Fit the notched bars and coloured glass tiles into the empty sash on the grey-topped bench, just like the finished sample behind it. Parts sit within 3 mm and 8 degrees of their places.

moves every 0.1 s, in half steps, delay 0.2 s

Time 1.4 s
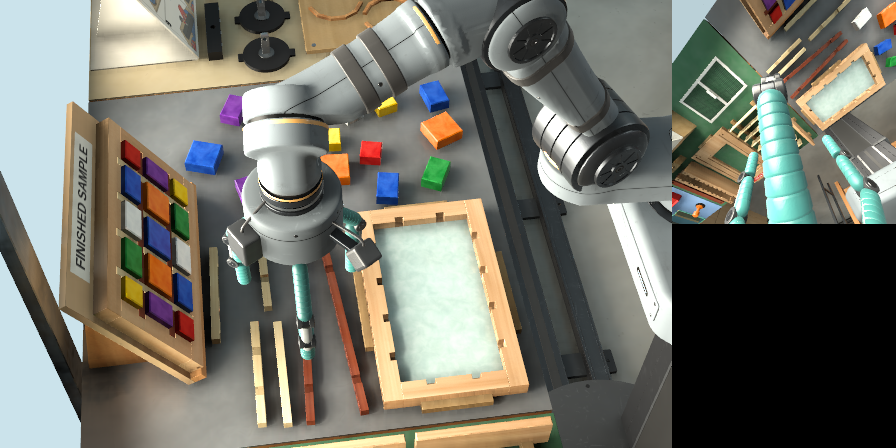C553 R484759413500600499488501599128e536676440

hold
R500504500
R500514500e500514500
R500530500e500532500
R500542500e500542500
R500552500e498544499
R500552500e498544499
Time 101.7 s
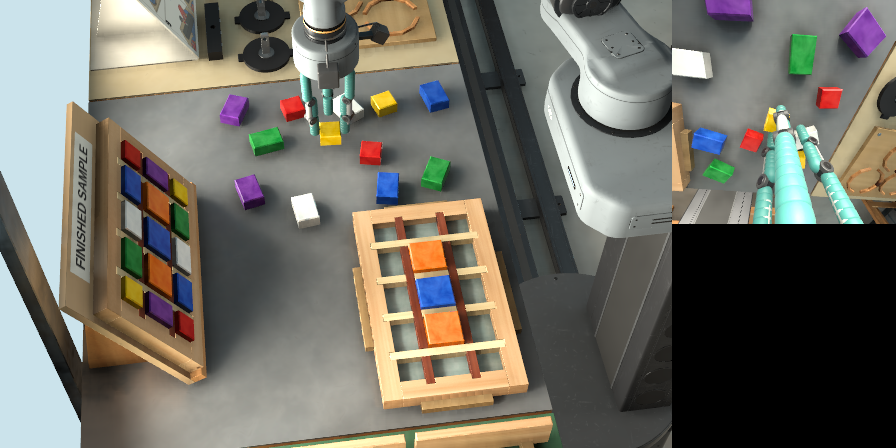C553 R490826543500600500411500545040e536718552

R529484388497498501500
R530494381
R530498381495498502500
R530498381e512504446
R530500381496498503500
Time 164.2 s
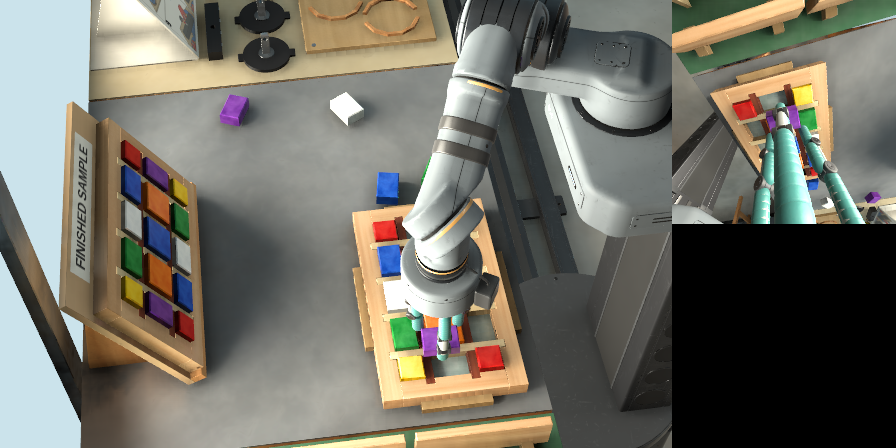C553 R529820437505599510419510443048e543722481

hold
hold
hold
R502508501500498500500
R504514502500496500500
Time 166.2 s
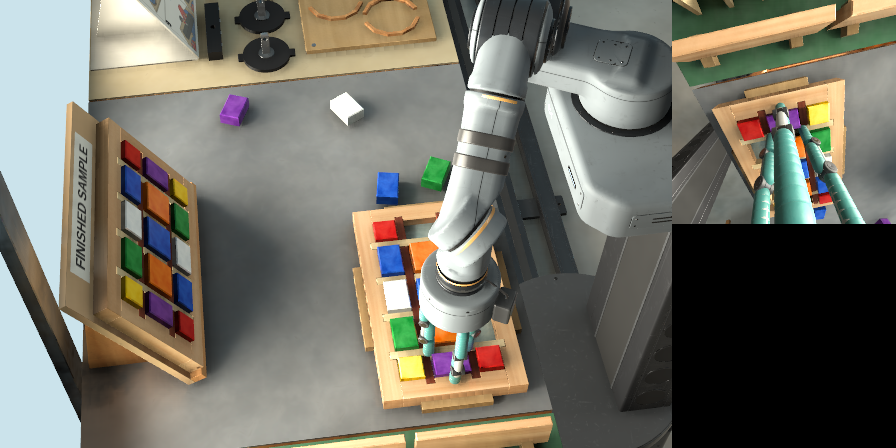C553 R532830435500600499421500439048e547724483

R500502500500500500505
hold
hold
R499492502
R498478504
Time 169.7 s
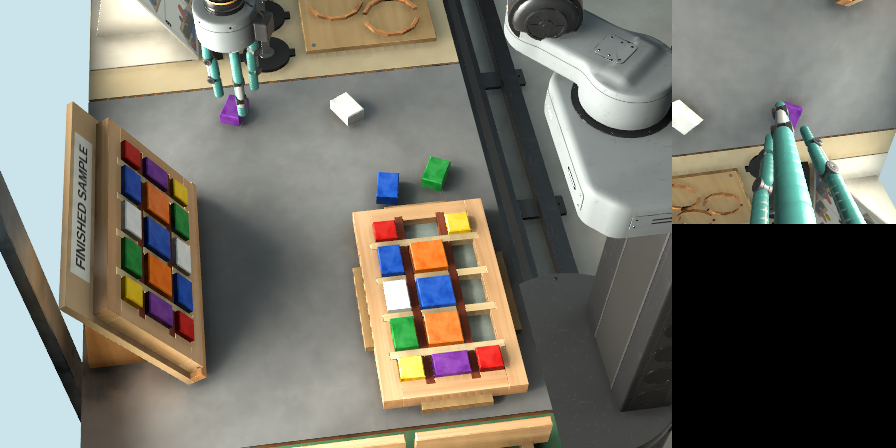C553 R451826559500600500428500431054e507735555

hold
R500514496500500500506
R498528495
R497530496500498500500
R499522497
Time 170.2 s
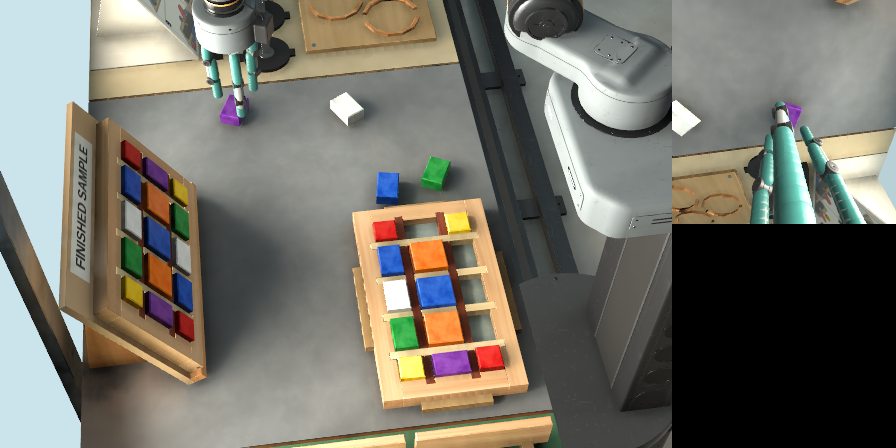C553 R451827558500600500428500431055e507735555

hold
R502502501
R500500500
hold
R500500500500500500483
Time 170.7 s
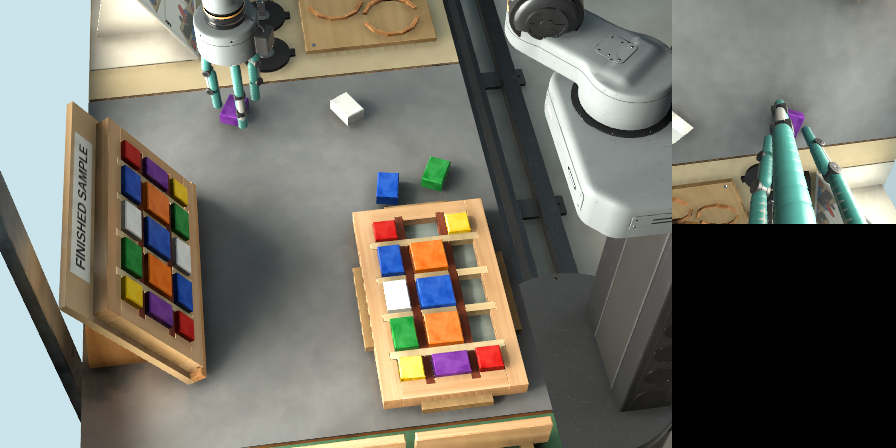C553 R451832558500600500428500431060e506738555

R500500500
hold
hold
hold
hold
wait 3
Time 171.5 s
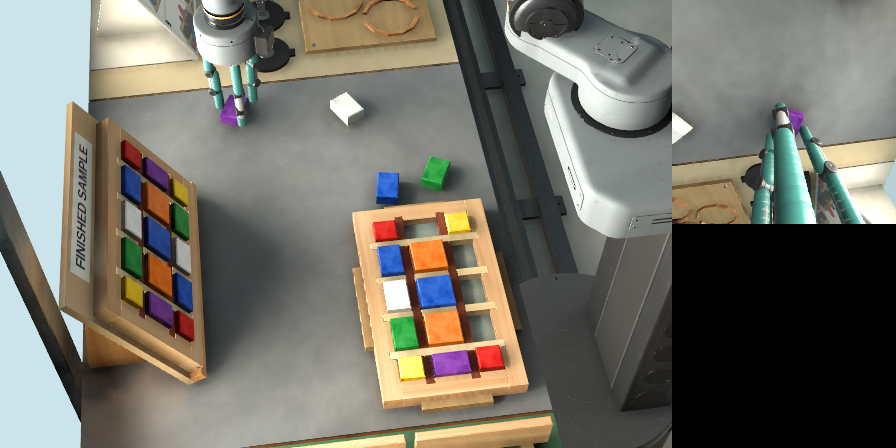C553 R451832558500600500428500431049e506738555

R500500500500500500493
R500498500500500500504
R500484500
R504468497500502500500
R518450484500506500500
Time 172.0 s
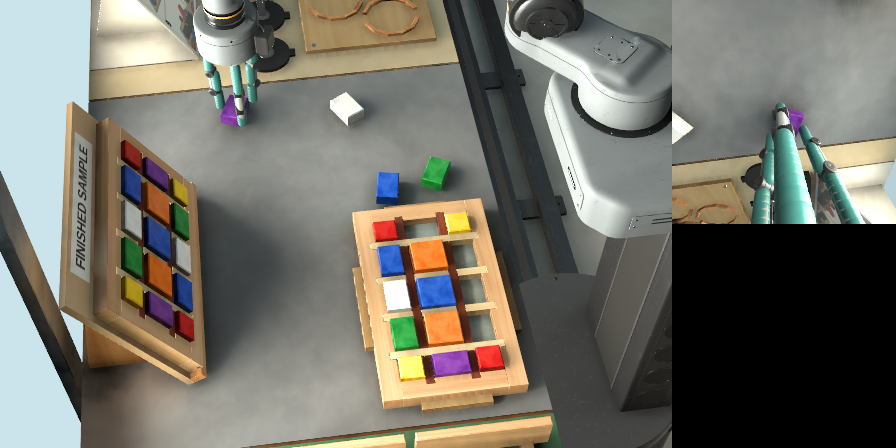C553 R451832558500600500428500431048e506738555

R536440466501510498500
R562452443499520497500
R583474427497530496500
R591490419496538498500
R592494417495542496500
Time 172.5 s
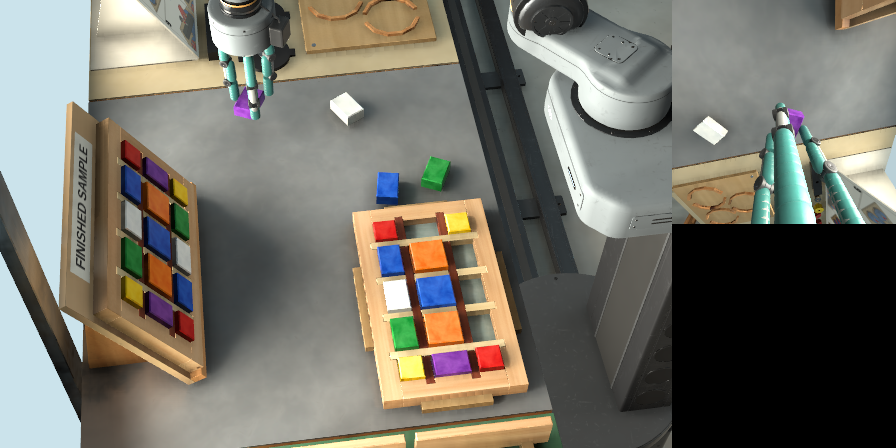C553 R461820549500600500421500439048e514727551

R592498417495546496500
R592500417495550497500e560468475
R592500417495550497500e561476478
R592498417493550497500e558472476
R592500417492550498500e556472476
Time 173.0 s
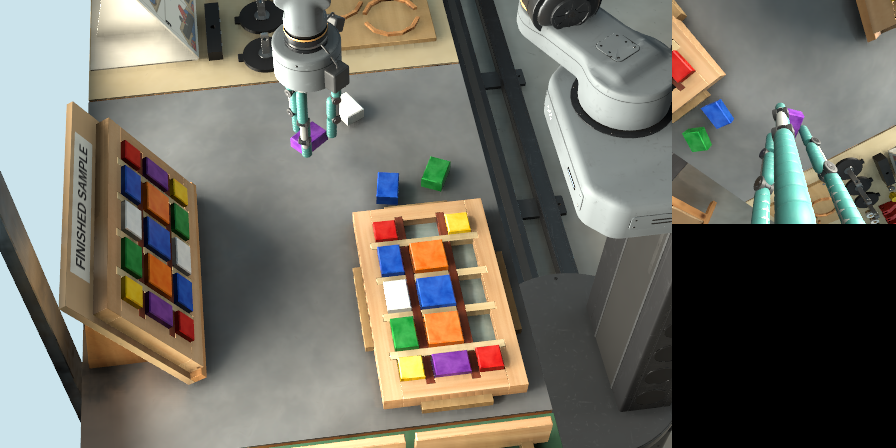C553 R485819527500600496403499477048e531714544

R590500417494548499500e559476477
R590498417496544500500
R590500417496542500500
R583504422496536498500
R573506430496528498500
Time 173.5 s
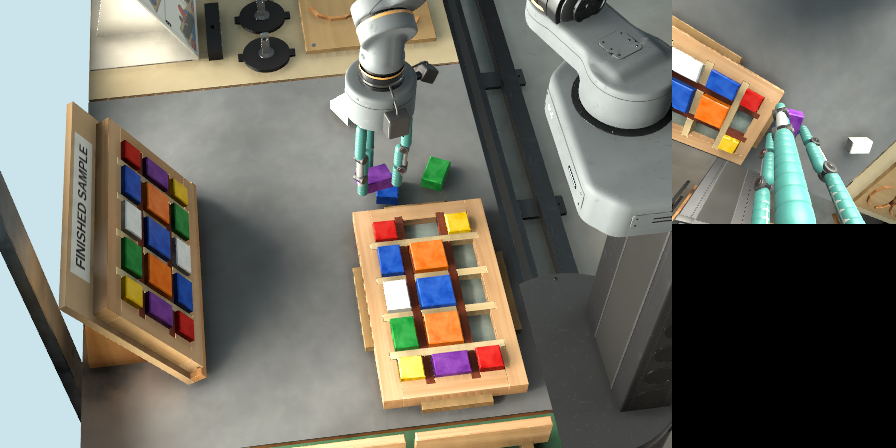C553 R510819505496600492402498521048e548707537

R555508449496518498500
R535508468496508498500
R517510484498504499500
R505510494
R501506498
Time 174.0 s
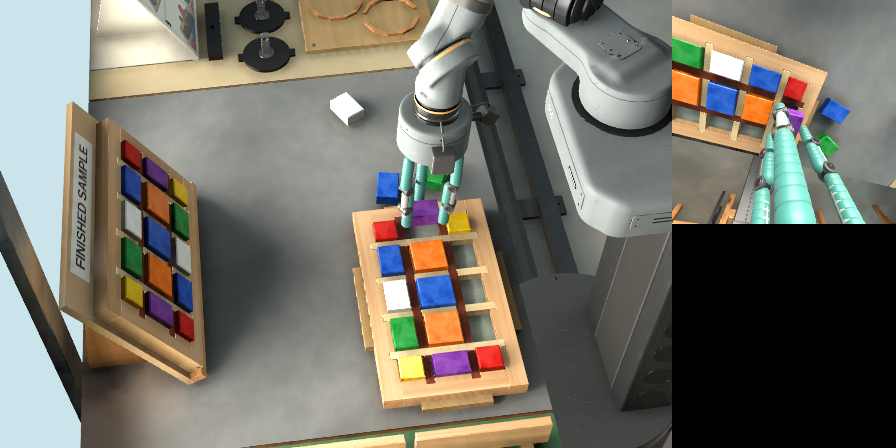C553 R526821492495599491408499539048e555705530

hold
hold
R496506498498502499500
R495514497
R496516498
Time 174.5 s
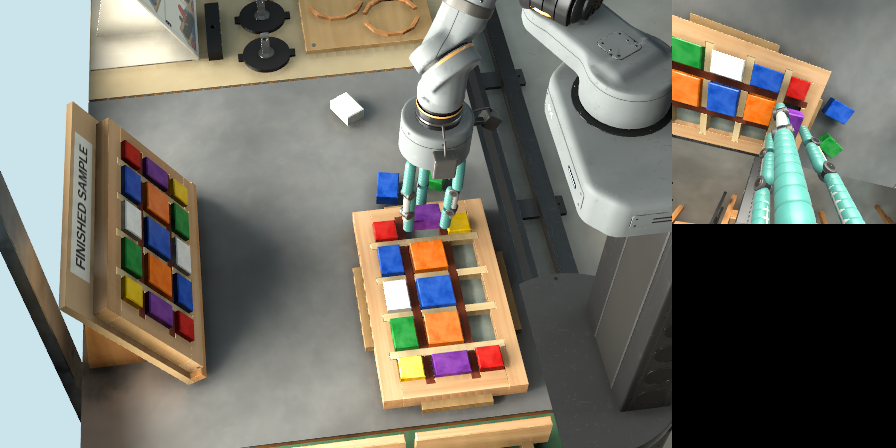C553 R526823491495599491408499540048e555706529

R500512500499500502500
R503508504
R506504507500500500500
R502506501506500496500
R499510497512500493500
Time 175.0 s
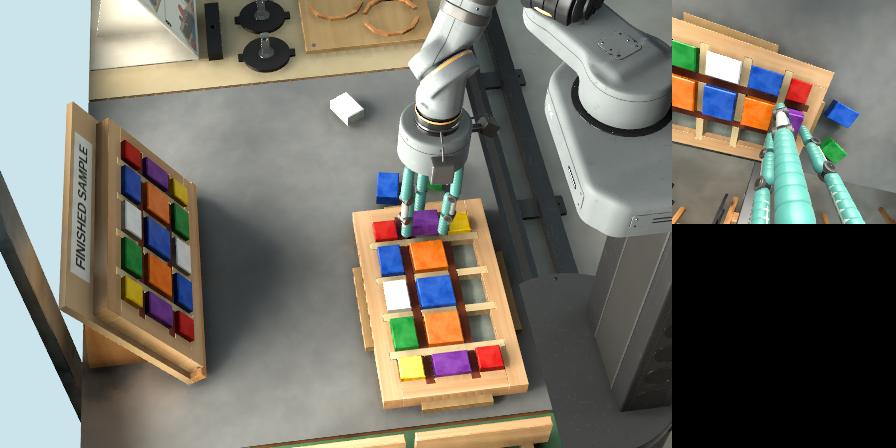C553 R525826491495599490409499540048e554707528

R495512497514500493500
R496512498511500496500
R498510499505500498500
R500512500
hold
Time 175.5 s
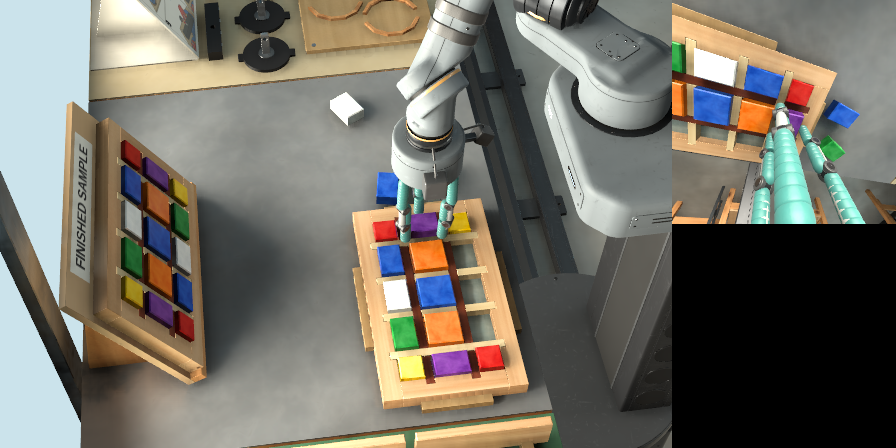C553 R525828491500600499409500540048e550710522

hold
R500506500502500501500
R500500500
R501500498
R502500496500500500500
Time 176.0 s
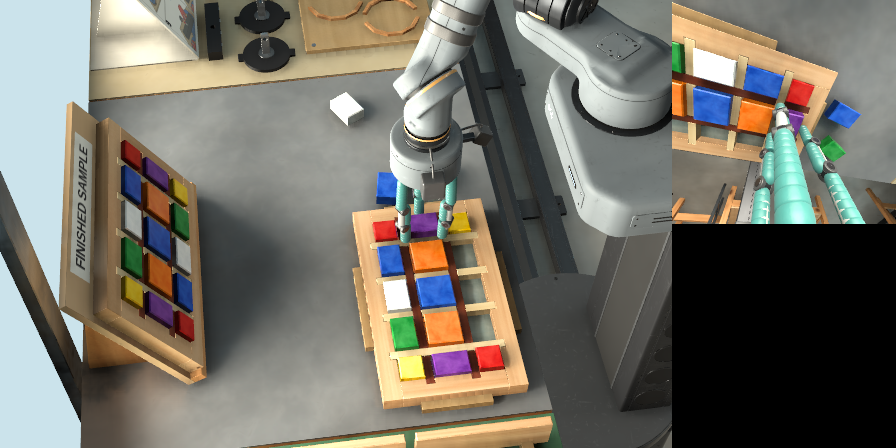C553 R525829491501600498409502541048e549710522

hold
hold
R500502500
R498502504
R498504504
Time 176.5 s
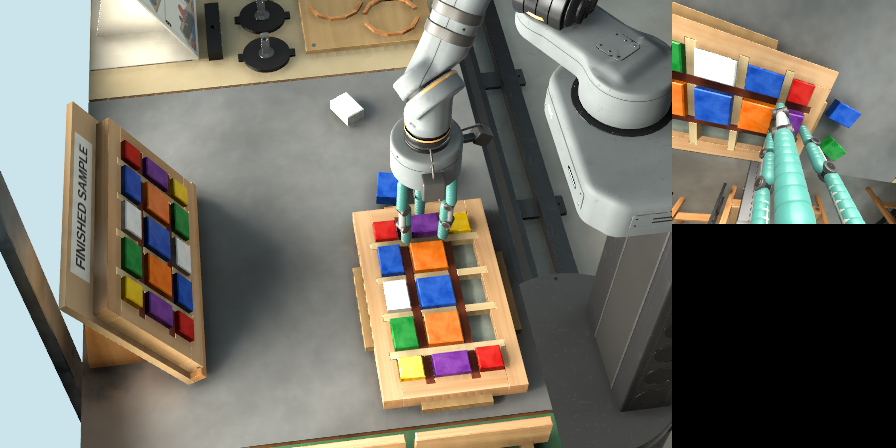C553 R525828491501600499409502541048e549710522

R499506502
R500506500
R500504500
hold
hold
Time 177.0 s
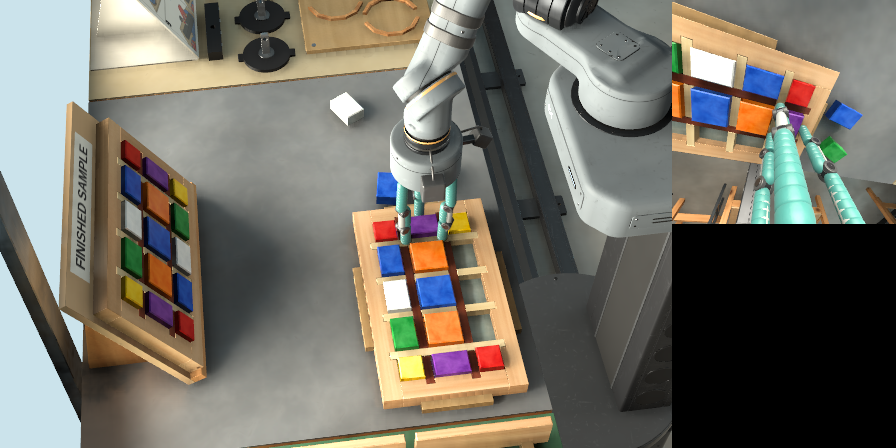C553 R525830491501600499409502541048e548711521

hold
R500502500500500500510
R500502500500500500505
hold
hold
R499492502
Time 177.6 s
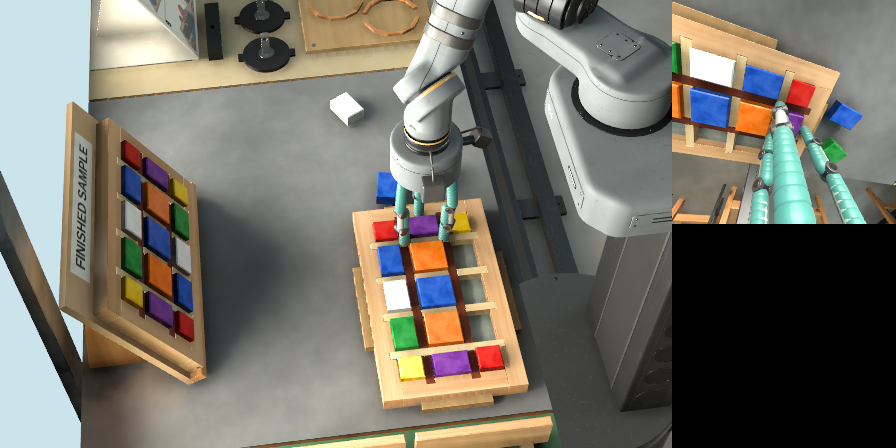C553 R525830491501600499409501541053e548711521

R498476504
R488466521500492500500
R472468551502480501500
R455480576502470501500
R446492592502462501500
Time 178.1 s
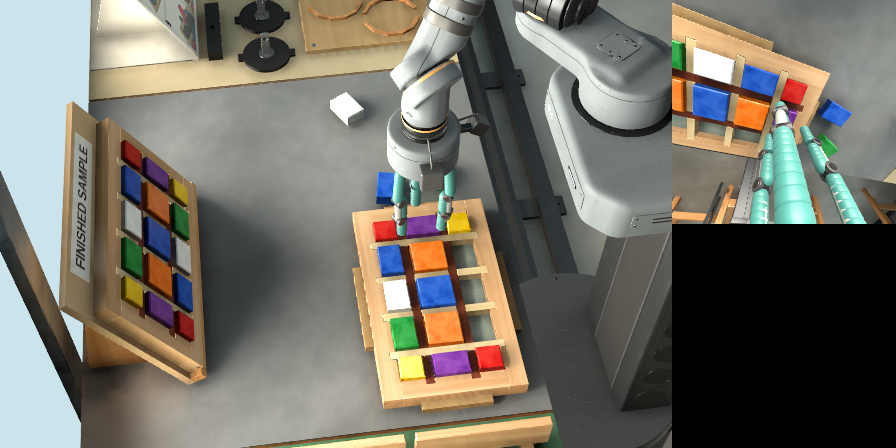C553 R523825494501600499407501537053e549709524

R451504585502464501500
R463512564502474501500
R478516538502486501500
R490516517502494501500
R495512506
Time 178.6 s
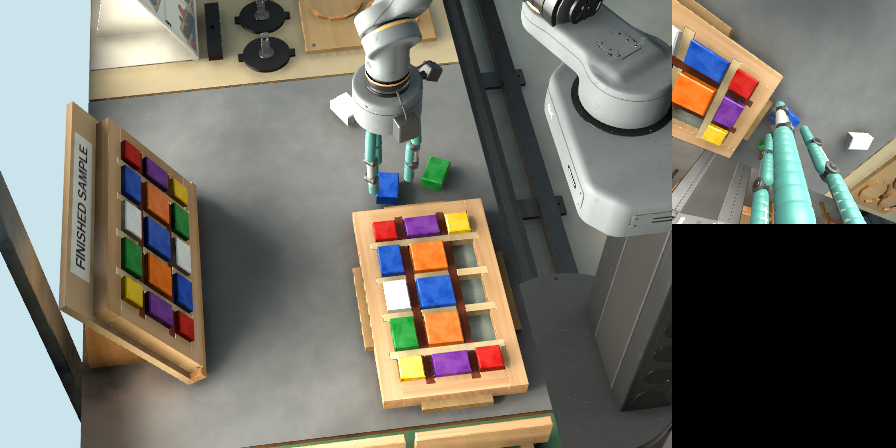C553 R511825514501600499400501510053e546708536

hold
hold
hold
R501514498500498500506
R500528496
R499530497500500500500e491520496
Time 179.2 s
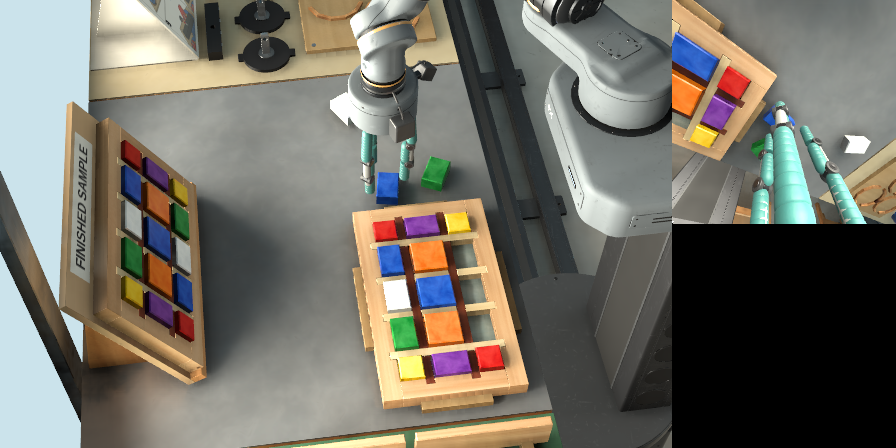C553 R510827515500600500400500508053e544709536

R500522500e496516498
R502510501e498508499
Re500500500
hold
hold
